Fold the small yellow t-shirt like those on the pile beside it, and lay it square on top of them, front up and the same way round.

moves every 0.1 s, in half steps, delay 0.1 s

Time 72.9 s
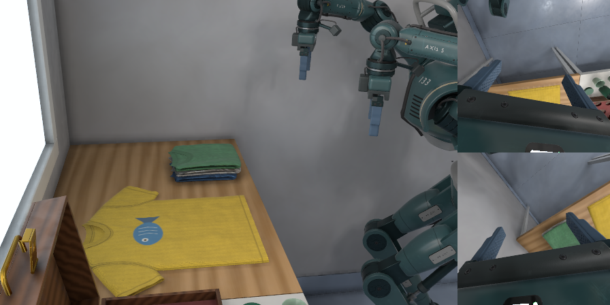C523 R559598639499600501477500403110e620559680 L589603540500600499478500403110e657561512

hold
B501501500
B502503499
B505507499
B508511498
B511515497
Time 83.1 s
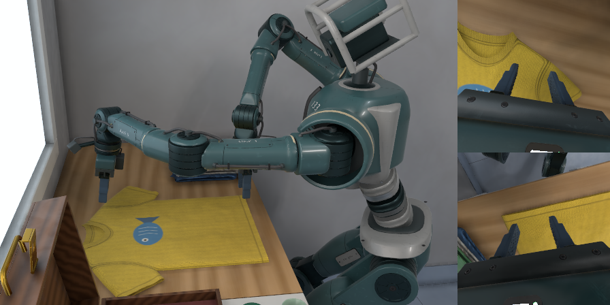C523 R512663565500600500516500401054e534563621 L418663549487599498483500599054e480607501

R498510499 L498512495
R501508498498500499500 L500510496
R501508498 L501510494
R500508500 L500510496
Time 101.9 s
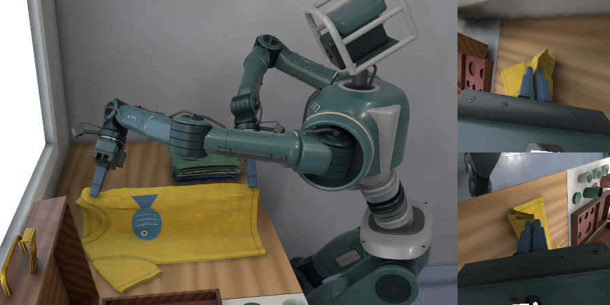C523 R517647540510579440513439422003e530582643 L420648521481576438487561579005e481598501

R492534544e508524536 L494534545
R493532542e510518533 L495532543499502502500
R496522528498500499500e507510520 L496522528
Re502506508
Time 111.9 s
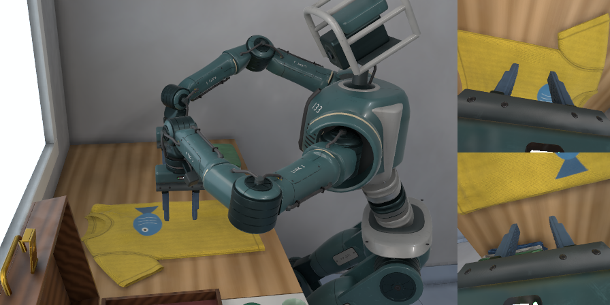C523 R466654575500600500401500484054e521578622 L474654508500600500401500484054e514606446

R503500527500506500500 L488500526500506500500 B500499516
R504500530500508500500 L488500526500508500500 B500499517
R503500531500508500500 L489500528500508500500 B500499518
R503500531500508500500 L486500529500506500500 B500499519
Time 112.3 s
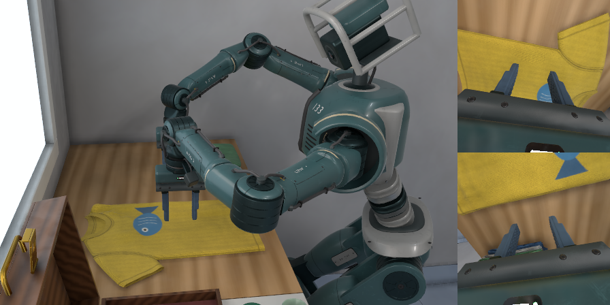C523 R466654575500600500401500484054e519577624 L474654508500600500401500484054e514606447

R503500531500508500500 L486500529500508500500 B500499520
R505500532500508500500 L487500532499508502500 B499499520
R504500534500508500500e509488521 L487500532499508502500 B499499521
R506500535500508500500 L486500534500508500500 B500499521
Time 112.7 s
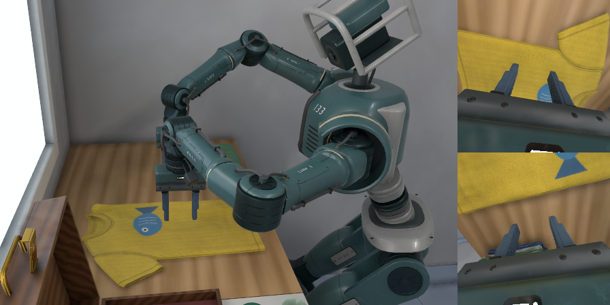C523 R466654575500600500401500484054e517575626 L474654508500600499401500484054e516606448

R505498537500508500500 L484498534500510500500e475490525 B500499522
R505500537501508498500 L484500534500510500500e474492527 B500500522
R505500537501510498500 L485500535500508500500e474498527 B500499523
R505500537500510500500 L484500537500508500500e474500527 B500499523
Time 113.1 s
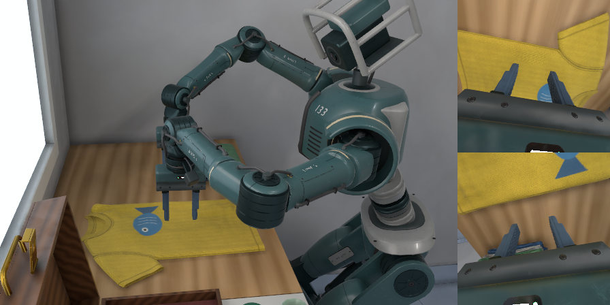C523 R466653575500600500401500483054e515573626 L474653508500600499401500484054e517605449

R506500540500510500500 L483498539502510501500 B500499524
R506500542500510500500 L483498539502510501500 B500499524
R506500540500510500500 L484500537500510500500 B500499525
R505500541500510500500 L483500539500510500500 B500499525
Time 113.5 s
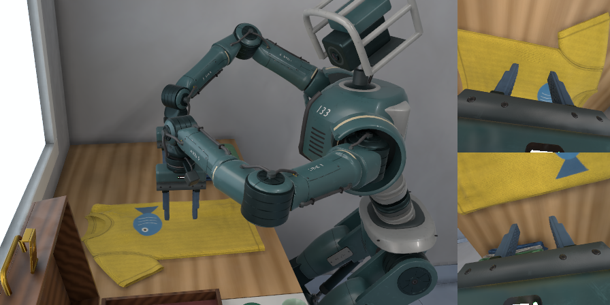C523 R466654575500600500401500484054e512571628 L474653508500600500401500484054e519605450

R505500541500510500500 L483500539500510500500 B500499525
R506500540500510500500 L483502539500510500500 B500499525
R506500542500510500500 L482500541500510500500 B500499526
R506500542500510500500 L482500541500510500500 B500499526
